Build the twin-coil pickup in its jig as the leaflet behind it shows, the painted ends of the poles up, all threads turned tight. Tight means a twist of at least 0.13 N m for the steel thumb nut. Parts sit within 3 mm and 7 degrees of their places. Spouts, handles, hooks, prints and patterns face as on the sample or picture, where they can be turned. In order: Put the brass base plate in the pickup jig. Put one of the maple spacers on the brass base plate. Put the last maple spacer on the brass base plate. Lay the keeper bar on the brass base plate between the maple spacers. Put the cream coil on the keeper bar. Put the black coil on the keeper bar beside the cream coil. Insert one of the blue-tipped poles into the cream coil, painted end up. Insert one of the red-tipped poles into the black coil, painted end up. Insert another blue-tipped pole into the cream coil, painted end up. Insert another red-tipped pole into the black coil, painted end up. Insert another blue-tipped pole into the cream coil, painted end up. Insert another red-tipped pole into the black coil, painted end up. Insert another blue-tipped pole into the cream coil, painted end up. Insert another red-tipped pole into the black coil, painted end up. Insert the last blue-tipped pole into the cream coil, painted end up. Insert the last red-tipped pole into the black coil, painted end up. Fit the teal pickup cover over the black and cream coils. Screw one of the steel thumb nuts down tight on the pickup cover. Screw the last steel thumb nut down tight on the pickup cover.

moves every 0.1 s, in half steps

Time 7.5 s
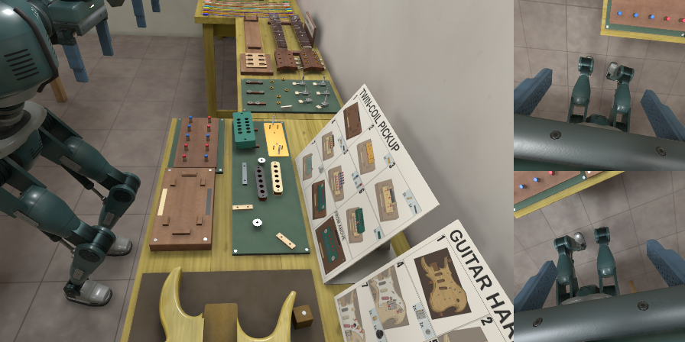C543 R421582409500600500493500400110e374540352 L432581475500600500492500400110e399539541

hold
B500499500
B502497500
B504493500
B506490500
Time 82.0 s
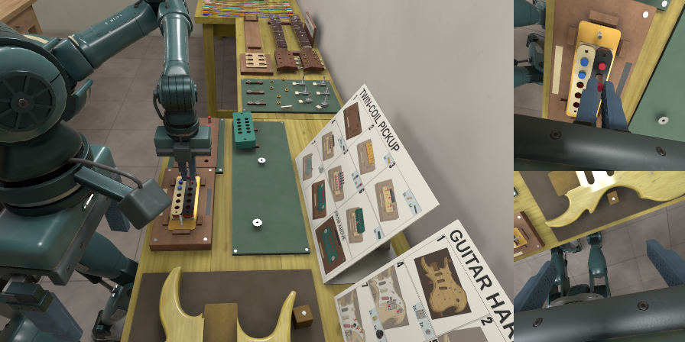C543 R462582293500600500493500400110e413546239 L467637383500600500600500506008e450564456

hold
L500502500
hold
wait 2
L500502500
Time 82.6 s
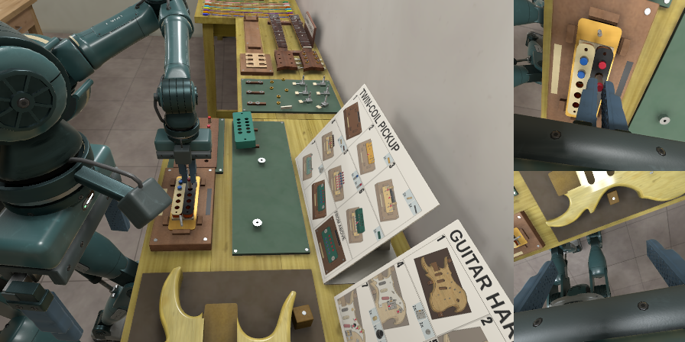C543 R462582293500600500493500400110e413545239 L467638383500600500600500506008e451564455

L502506499
L502510499
L500512500
L500518500
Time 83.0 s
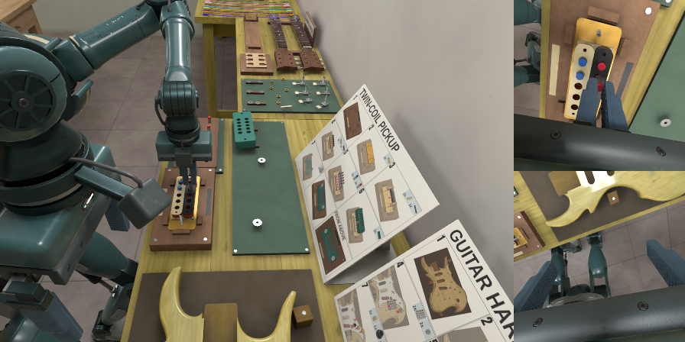C543 R462582293500600500493500400110e413545239 L467639383500600500600500506008e452565455

L500522500
L500518500
hold
hold
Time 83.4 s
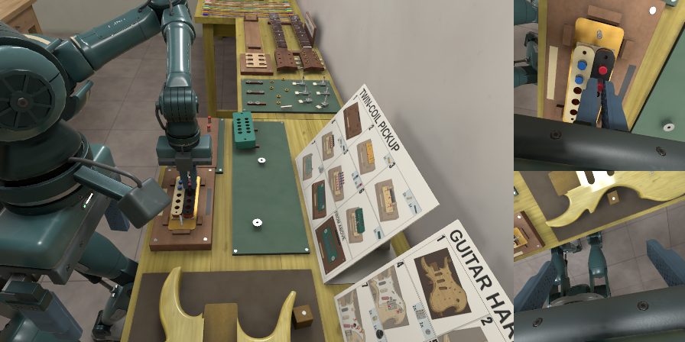C543 R462582293500600500493500400110e413545239 L467642383500600500600500506008e452567454

hold
L500516500
L500526500
L500524500
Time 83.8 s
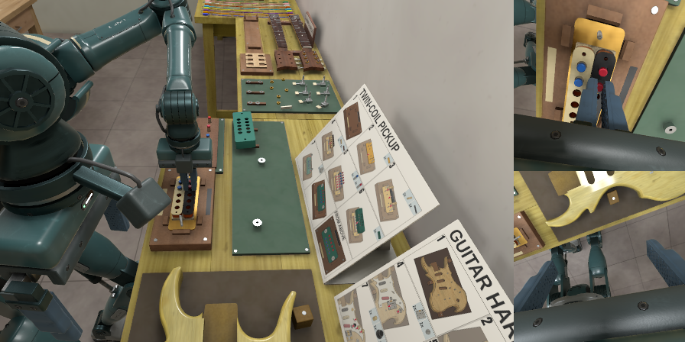C543 R462582293500600500493500400110e413545239 L467644383500600500600500506008e453568454

L500516500
hold
L501514502
L501508502
L500502500
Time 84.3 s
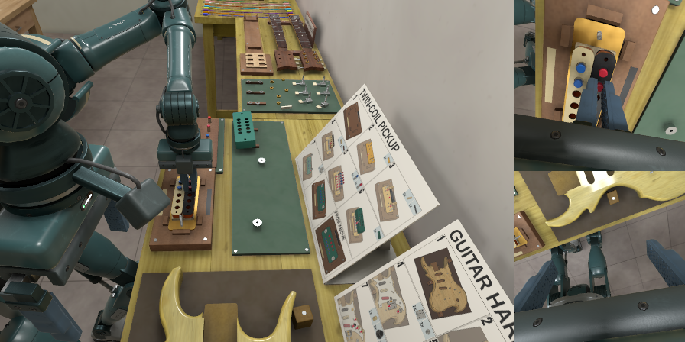C543 R462582293500600500493500400110e413546239 L467644383500600500600500506008e453568454

L500500500
hold
hold
L500500500500500500510
hold
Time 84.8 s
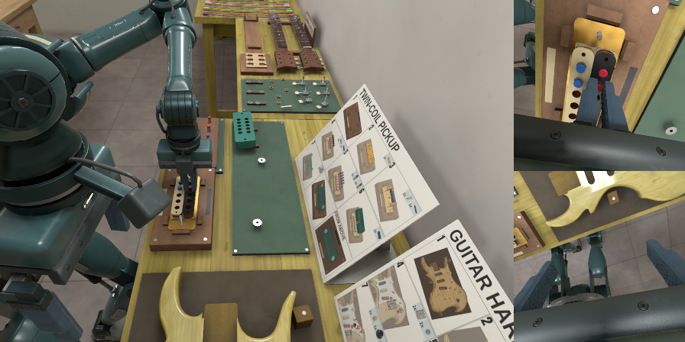C543 R462582293500600501493500400110e413545239 L467644383500600500600500506011e453568454

hold
hold
L500488500
L501468502
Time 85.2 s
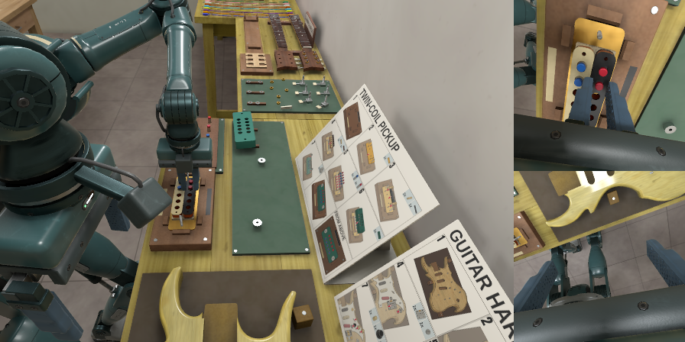C543 R462582293500600500493500400110e413545239 L467643383500600500600500506018e453567454

L503462525
L504474566e450500558
L506488599e429516581
L507496611e419528583
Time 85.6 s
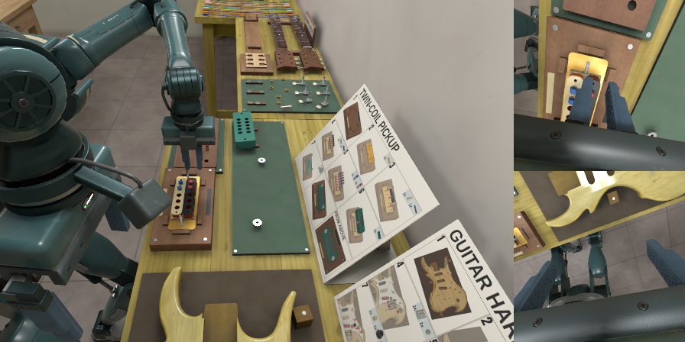C543 R462582293500600501493501400110e413546239 L468638395500600499600500506018e443568465

L507500611501502502500e418534575
L506502609
L506502614
L506502614500500500500
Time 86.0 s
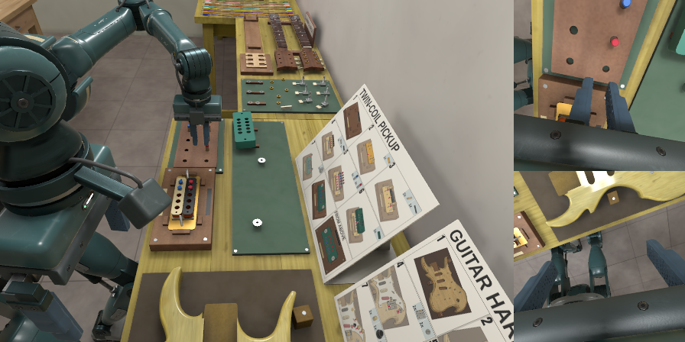C543 R462582293500600501493501400110e413546239 L470638418500600499600500505018e425576479

L506506609
L507514607
L505526583
L503536549
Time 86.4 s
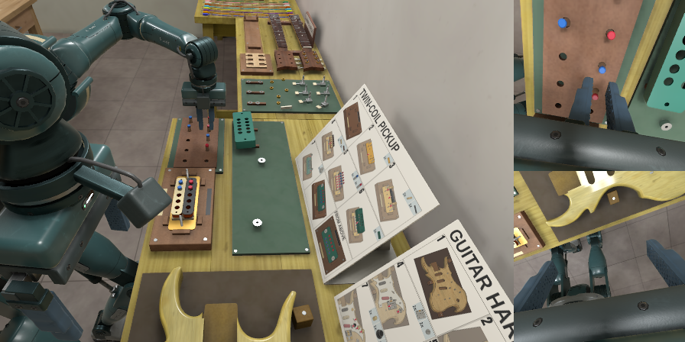C543 R462582294500600501493501400110e413546239 L471642440500600499600500505018e411585486

L502532519
L502516505
hold
hold
L501512497
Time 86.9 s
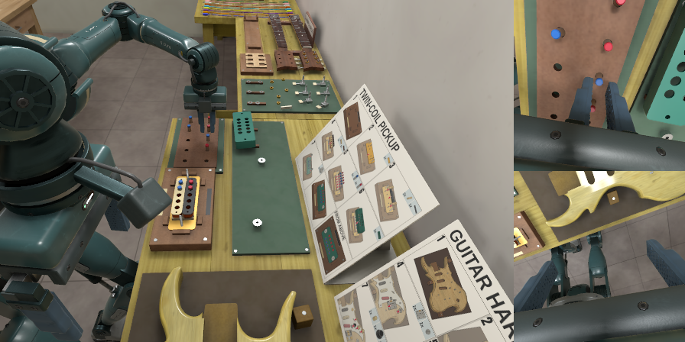C543 R462582293500600500493500400110e413546239 L471645442500600499600500505018e410587486

L501524497
L499524498
L500516500
L500508500
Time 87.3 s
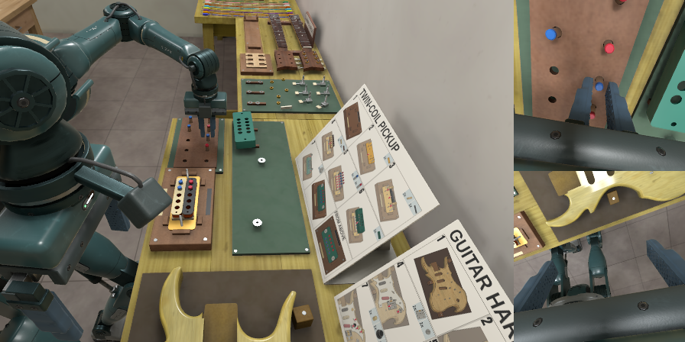C543 R462582293500600500493500400110e413546239 L471649441500600499600500505018e410587486

hold
hold
hold
L500500500500500500483
hold
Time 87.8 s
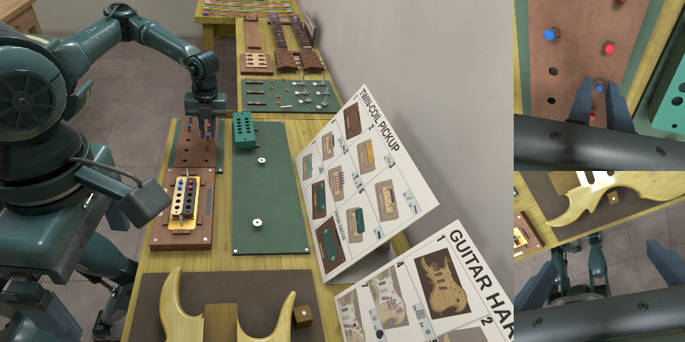C543 R462582293500600500493500400110e413546239 L471649442500600499600500505018e410587486

hold
hold
L500490500
L499470498
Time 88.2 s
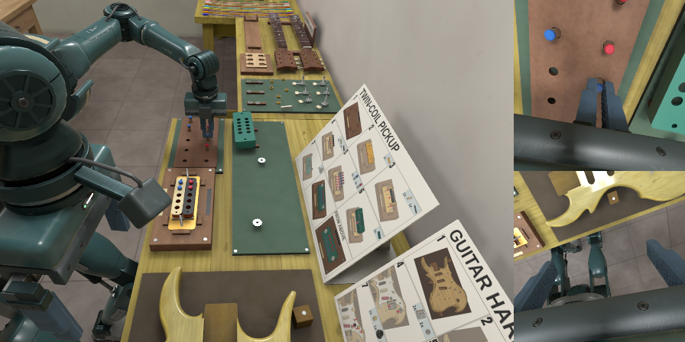C543 R462582293500600500493500400110e413546239 L471649442500600499600500505008e410587486

L497448484
L495432460
L492436433
L487456414e549460482
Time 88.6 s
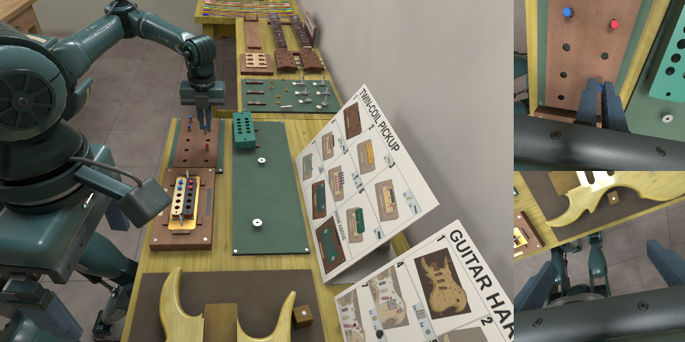C543 R462582293500600500493500400110e413546239 L470637434500600500600500505008e414584485

L486478401e562452472
L485492395
L484498393
L482500394
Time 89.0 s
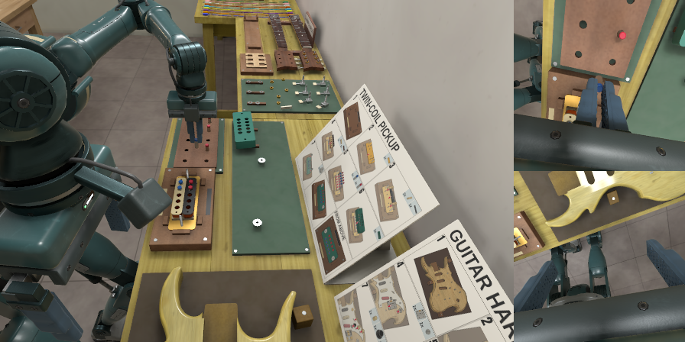C543 R462582293500600500493500400110e413546239 L467634416500600500600500505008e428574478

L484500393e578454436
L484500393
L485500395
L484502397
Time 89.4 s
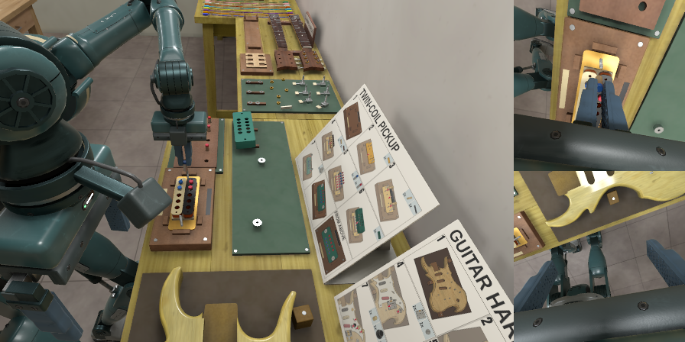C543 R462582293500600500493500400110e413546239 L463634391500600500600500505008e444565463

L488510415
L493522446
L497522475
L500514491
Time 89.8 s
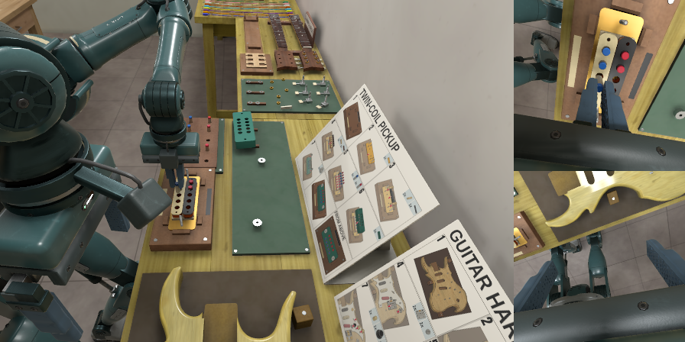C543 R462582293500600500493500400110e413546239 L461637378499600499600501505008e453564451

hold
hold
hold
L501502502502500499500
L501506502
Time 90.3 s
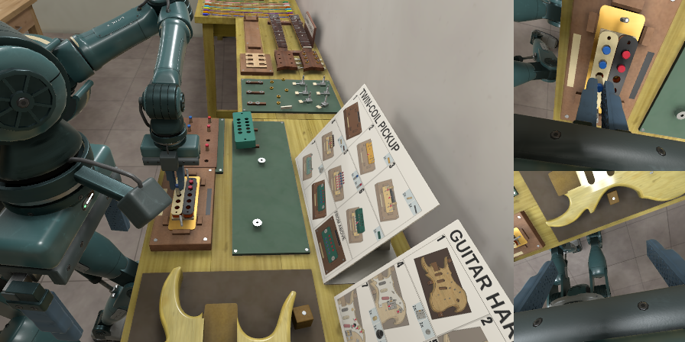C543 R462582293500600500493500400110e413546239 L461638378500600500600500505008e454564451

L500510500
L500512500
L500518500
L500522500e505504496
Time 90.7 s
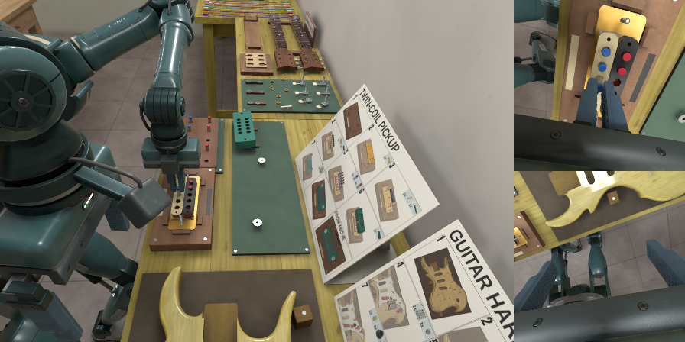C543 R462582293500600500493500400110e413546239 L461640378500600500600500505008e454565451

L500518500
hold
hold
hold
L500514500
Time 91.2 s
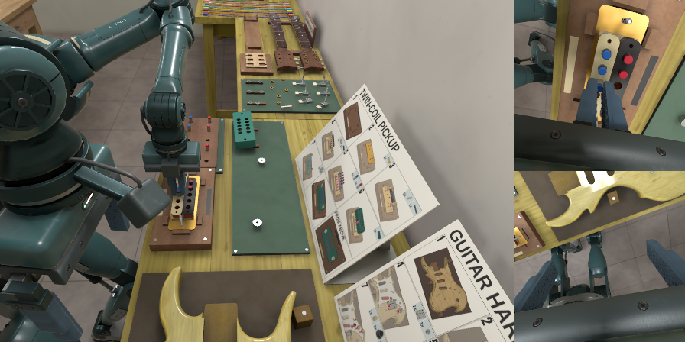C543 R462582293500600500493500400110e413546239 L461642378500600500600500505008e455566450

L500526500
L500526500
hold
hold
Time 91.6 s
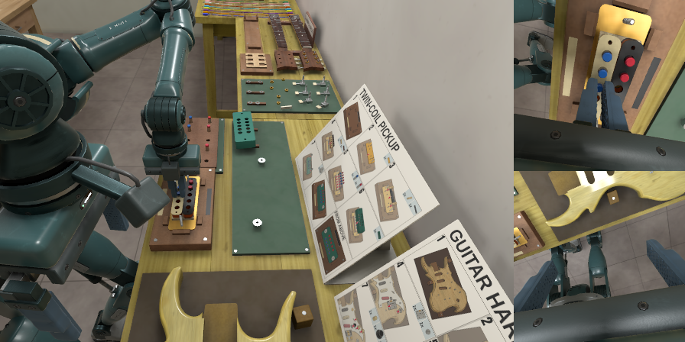C543 R462582293500600500493500400110e413545239 L461644378500600500600500505008e455567450

L500512500
L500508500
L500502500
L500500500
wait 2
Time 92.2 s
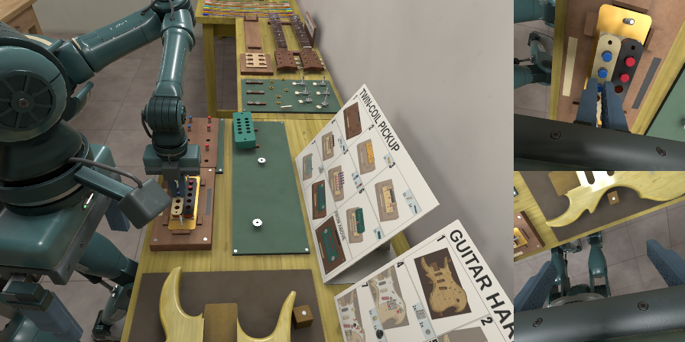C543 R462582293500600501493500400110e413546239 L461644378500600500600500505008e455567450

L500500500500500500510
hold
hold
hold
L500490500
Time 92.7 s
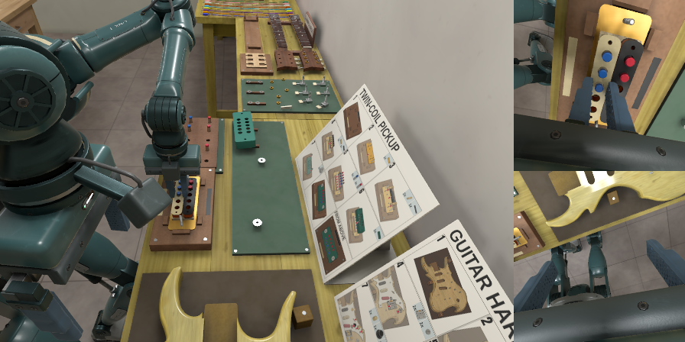C543 R462582293500600500493500400110e413546239 L461644378500600500600500505018e455567450

L501474502
L504468523
L511476559
L518488588e441514578
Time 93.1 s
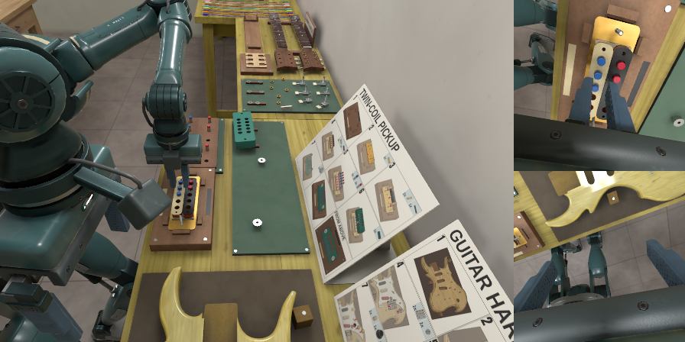C543 R462582293500600501493501400110e413546239 L462639383500600500600500505018e451566456

L519496599e432522582
L520500601e428526577
L519500599e428534568
L519500599e426534560
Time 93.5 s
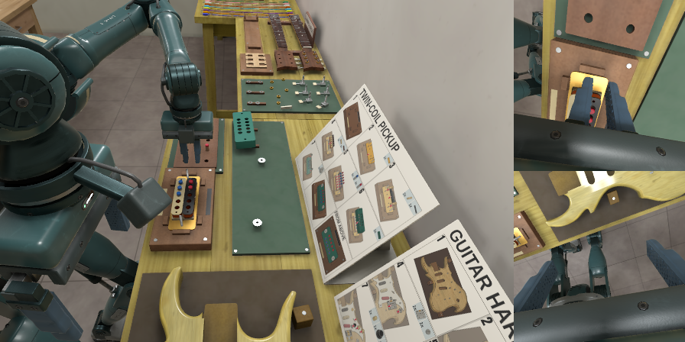C543 R462582293500600501493501400110e413546239 L466639404500600500600500505018e436572472

L520500601e428534550
L519506599e433534542
L519512595
L514522575
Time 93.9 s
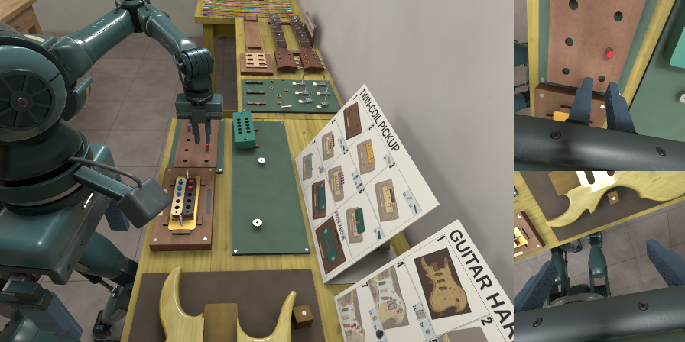C543 R462582293500600501493501400110e413546239 L471640425500600500600500505018e421579482

L508532541
L503530516
hold
L500502500500500500500
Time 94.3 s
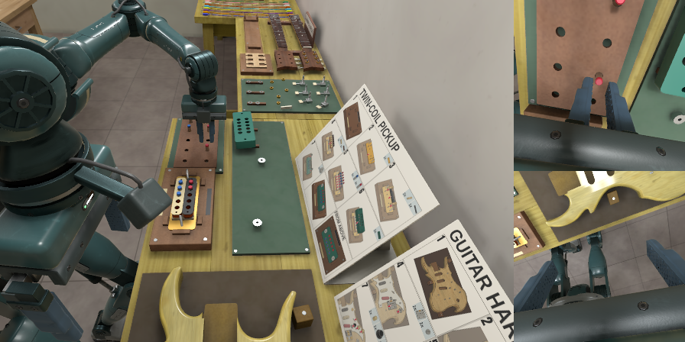C543 R462582293500600501493501400110e413546239 L472645430500600500600500505018e418582483

hold
hold
L499512498
L499524498
L499526498
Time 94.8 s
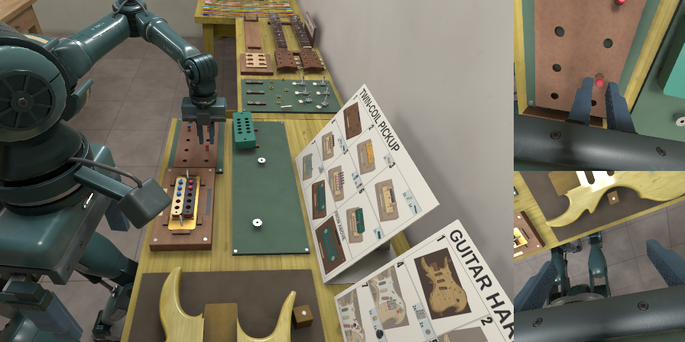C543 R462582293500600500493500400110e413546239 L472646430500600500600500505018e419582483

L500518500
hold
hold
L500500500
hold
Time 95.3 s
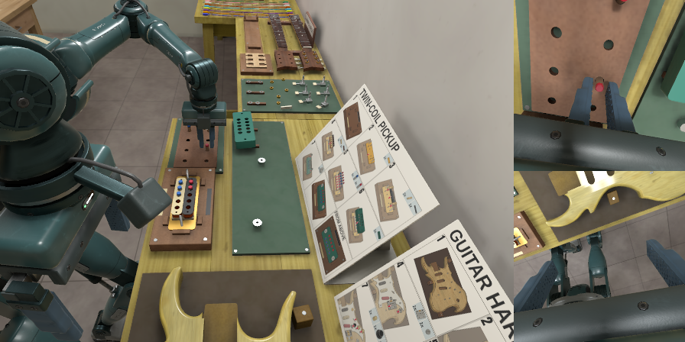C543 R462582293500600500493500400110e413546239 L472649430500600500600500505018e419583483

L500500500500500500483
hold
hold
hold
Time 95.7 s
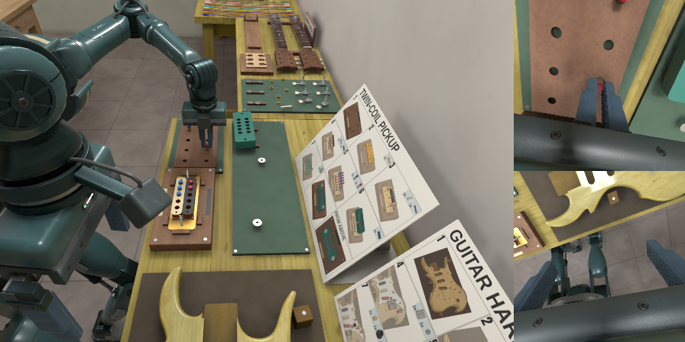C543 R462582293500600500493500400110e413546239 L472649430500600500600500505008e419583483

L500498500
L499482498
L499462494
L499442474
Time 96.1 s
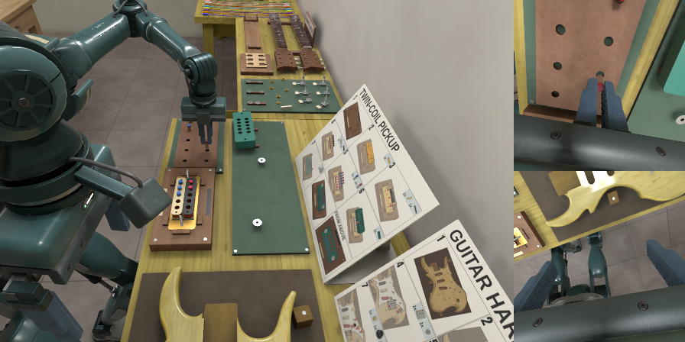C543 R462582293500600500493500400110e413546239 L472644429500600500600500505008e419582483

L496434449e528464485
L496448423e550450470
L493468407
L491488399
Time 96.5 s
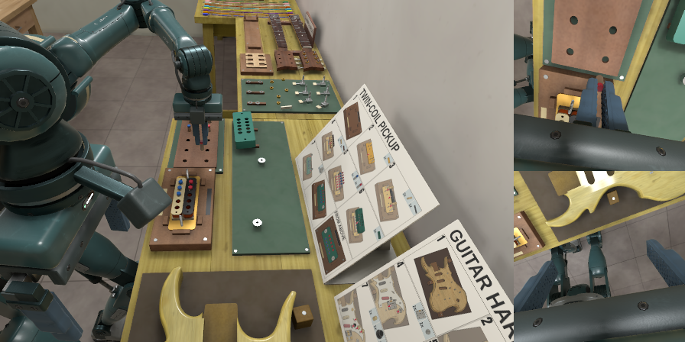C543 R462582293500600500493500400110e413546239 L470635415500600500600500505008e428574477

L492496396
L494500395
L492500396e571466428
L491500399e565468422
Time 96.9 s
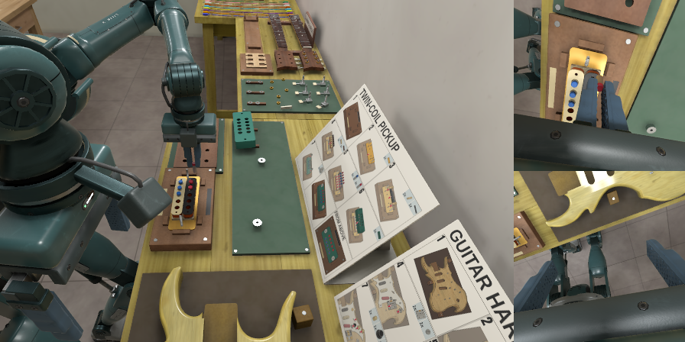C543 R462582293500600500493500400110e413545239 L468635391500600500600500505008e444566464

L494502404e558474421
L495512432
L498518461
L499514487
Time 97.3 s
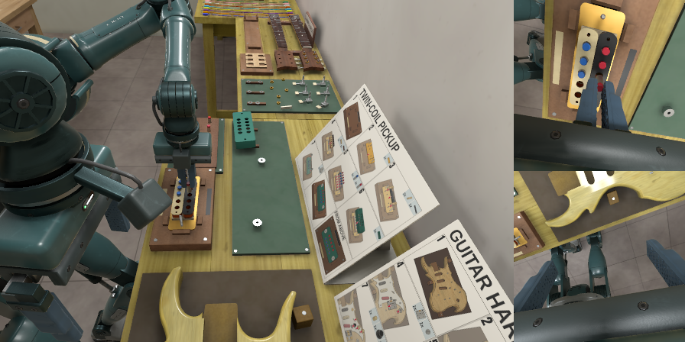C543 R462582293500600500493500400110e413546239 L467637379500600500600500505008e453563451

L501506497
hold
L500500500
hold
L500504500
L500508500
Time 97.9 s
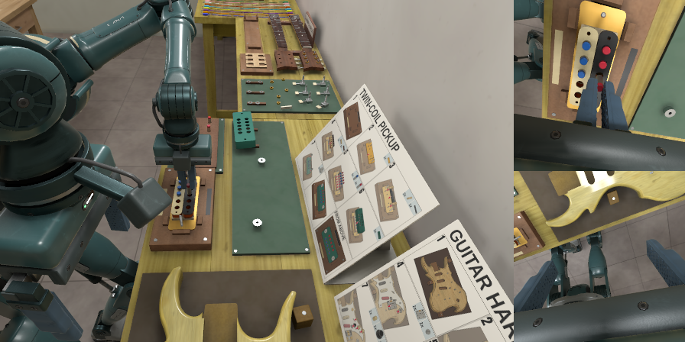C543 R462582293500600500493500400110e413546239 L467638378500600500600500505008e454564450

L500510500
L498510501
L498518501
L500524500
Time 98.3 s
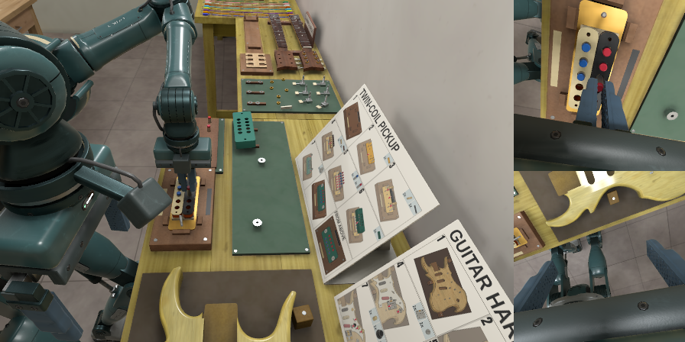C543 R462582293500600500493500400110e413546239 L467640378500600500600500505008e454565450

L500520500
hold
hold
hold
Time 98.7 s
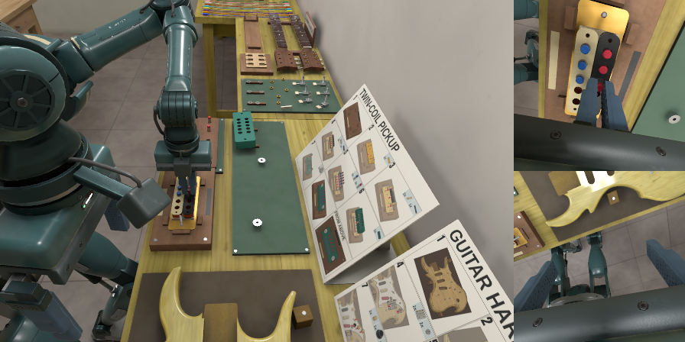C543 R462582293500600500493500400110e413546239 L467642378500600500600500505008e455566450

L500520500
L500530500
L500528500
L500520500
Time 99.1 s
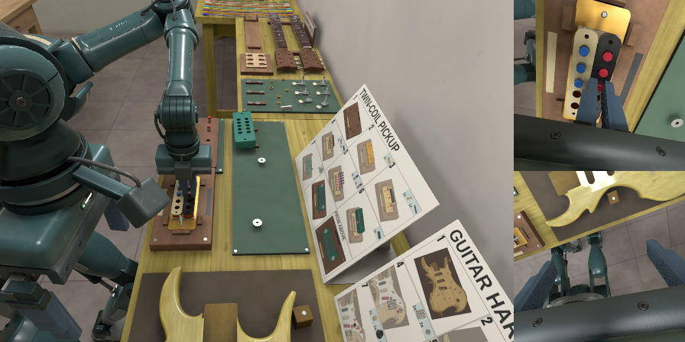C543 R462582293500600500493500400110e413546239 L467644378500600500600500505008e456567450

hold
L500514500
L498508501
L498502501
hold
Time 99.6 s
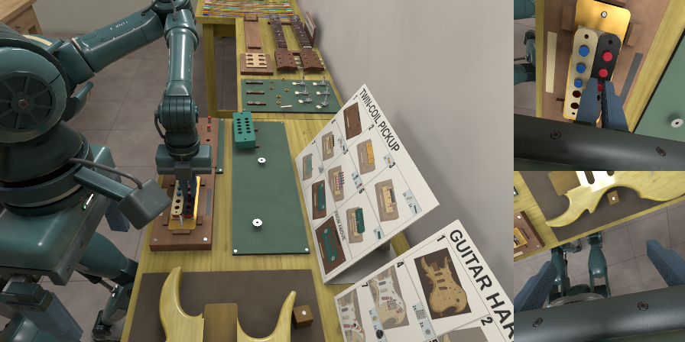C543 R462582293500600501493500400110e413546239 L467644378500600500600500505008e455567450

hold
L500500500500500500510
hold
hold
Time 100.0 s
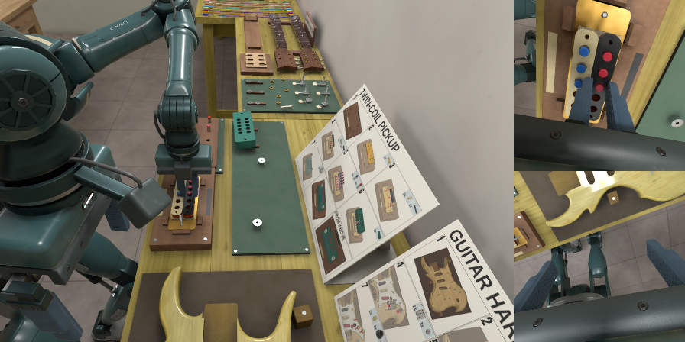C543 R462582293500600500493500400110e413546239 L467644378500600500600500505018e455567450

hold
L500498500
L500482500
L498464505
L494464536e467484539
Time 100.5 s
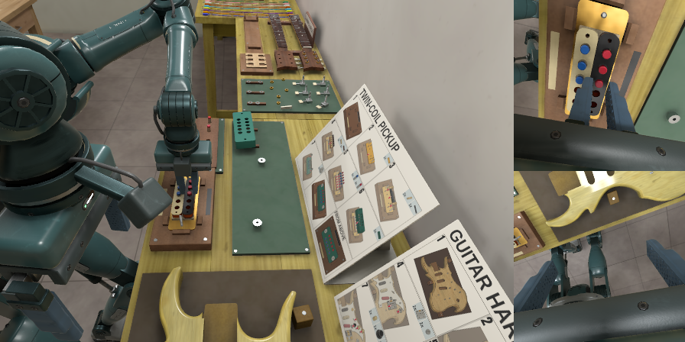C543 R462582293500600500493500400110e413546239 L467641379500600500600500505018e454566451

L489478571e448498568
L484490595e432516586
L483498602e422528589
L484500604e412534586
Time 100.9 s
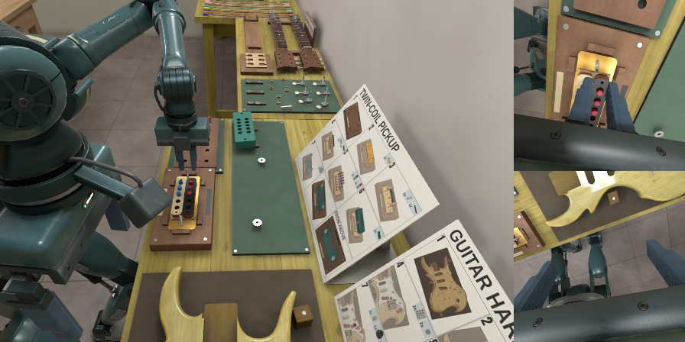C543 R462582293500600501493501400110e413546239 L464637396500600499600500505018e441568467

L483500602501500502500e407542580
L483500602e405550567
L482502605e399556559
L483502607
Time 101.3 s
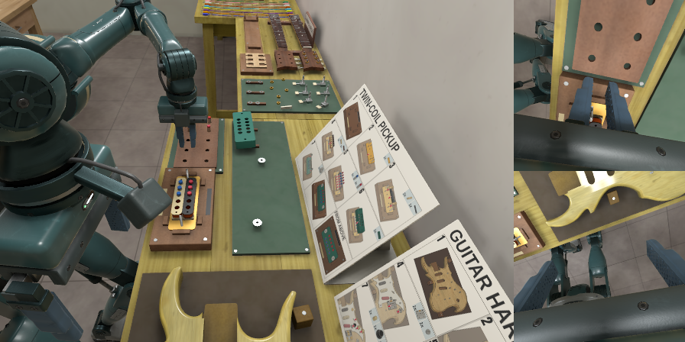C543 R462582293500600501493501400110e413546239 L461637418500600499600500505018e421578482

L484502604
L484500604500500500500
L485502601
L484514600
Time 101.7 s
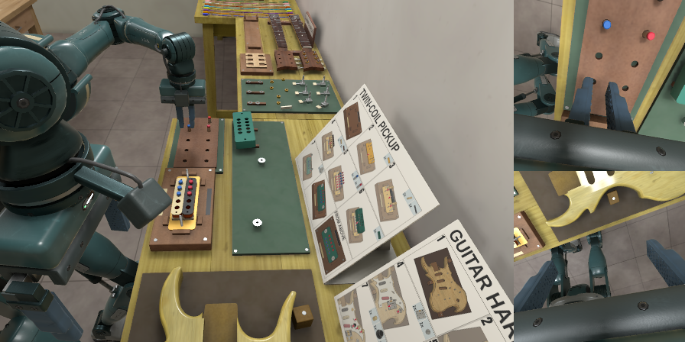C543 R462582293500600501493501400110e413546239 L458638439500600498600500505018e400592488

L486526590e436548499
L492534559e459534497
L498536529e483516497
L500524509e497502497
